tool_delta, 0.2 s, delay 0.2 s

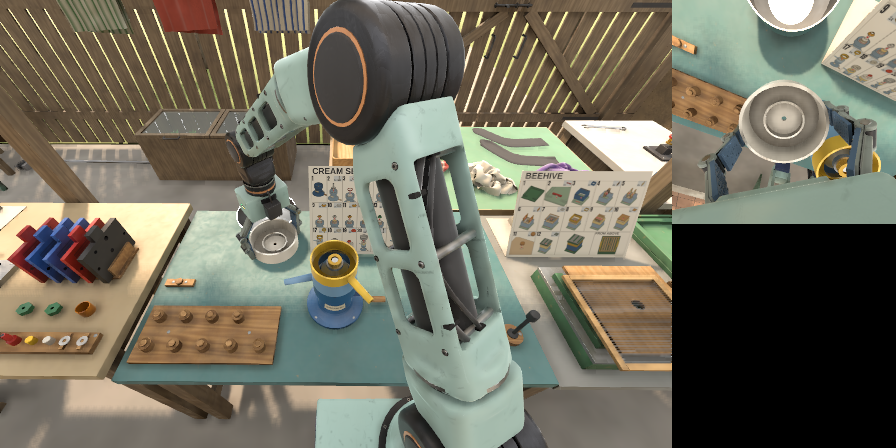R -159 549 456, 0 100 1, 78 0 63, 118. Base. Camera 766, 0 73 69, 100 0 0

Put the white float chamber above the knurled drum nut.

R420553465500499500492 B500500500
